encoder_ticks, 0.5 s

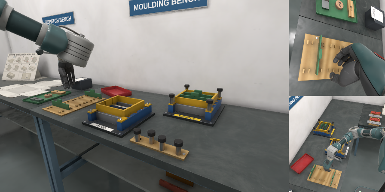R joints 58 25 -74 99 58 -78 6, 473 36 130, -13 -30 -94, 44 84 -33, 27, tips 15 25 124, 21 67 125, 3 67 125, -12 68 121, -27 70 109. Torso joints 790. Base. Camera -40 -820 347, 79 54 -30, 56 -83 -3
2707,2328,1210,3177,2713,1155,2116,27,15,25,124,21,67,125,3,67,125,-12,68,121,-27,70,109,790,0,0,2048

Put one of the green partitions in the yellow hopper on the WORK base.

2585,2333,1233,3297,2407,1135,2577,27,15,25,124,21,67,125,4,67,125,-12,68,121,-27,70,109,790,0,0,2048
